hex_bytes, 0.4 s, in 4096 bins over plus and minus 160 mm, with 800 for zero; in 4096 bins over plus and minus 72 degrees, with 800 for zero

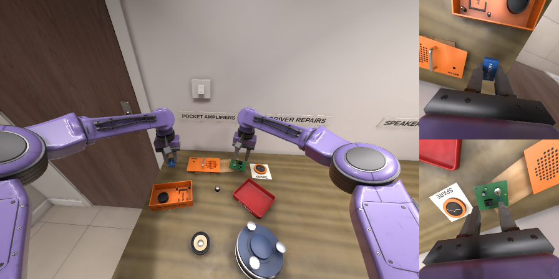R 154 478 490, 0 100 0, -94 0 34, 39. L -170 458 446, 0 100 0, -99 0 -12, 27. Base. Camera 1346, 0 61 79, 100 0 0

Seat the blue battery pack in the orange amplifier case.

80080080080080080096693A759758802809C06CB0800800800
